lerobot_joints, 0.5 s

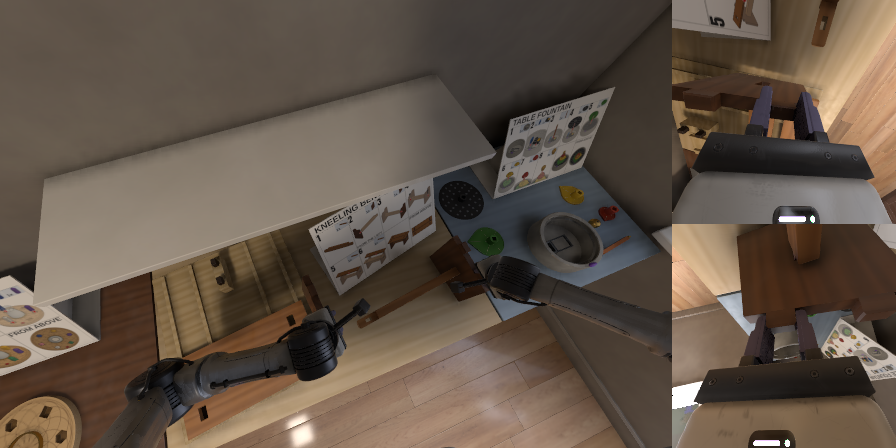R joints 23 73 -66 118 -148 66 -51, 349 -428 177, 23 -23 -94, 93 34 14, 30. L joints 17 21 -72 130 10 -99 8, 259 3 223, 28 -19 -94, -91 -36 -20, 30. Torso joints 605. Base. Head -5 66. Camera 219 -5 891, 41 -4 -91, -9 -100 0
{"right_j1.pos": 23.2, "right_j2.pos": 73.2, "right_j3.pos": -66.1, "right_j4.pos": 117.5, "right_j5.pos": -147.6, "right_j6.pos": 66.3, "right_j7.pos": -50.9, "right_grip.pos": 32, "left_j1.pos": 17.4, "left_j2.pos": 21.2, "left_j3.pos": -72.2, "left_j4.pos": 130.5, "left_j5.pos": 10.2, "left_j6.pos": -99.4, "left_j7.pos": 7.9, "left_grip.pos": 32, "t1.pos": 604.7, "forward.pos": 0.0, "left.pos": 0.0, "turn_left.pos": 0.0, "pan.pos": -4.9, "tilt.pos": 65.9}

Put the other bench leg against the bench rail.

{"right_j1.pos": 23.3, "right_j2.pos": 73.2, "right_j3.pos": -66.1, "right_j4.pos": 117.4, "right_j5.pos": -147.4, "right_j6.pos": 66.2, "right_j7.pos": -51.0, "right_grip.pos": 21, "left_j1.pos": 12.3, "left_j2.pos": 12.9, "left_j3.pos": -78.2, "left_j4.pos": 122.2, "left_j5.pos": 2.6, "left_j6.pos": -92.7, "left_j7.pos": 11.5, "left_grip.pos": 21, "t1.pos": 604.1, "forward.pos": 0.0, "left.pos": 0.0, "turn_left.pos": 0.0, "pan.pos": -4.9, "tilt.pos": 65.9}
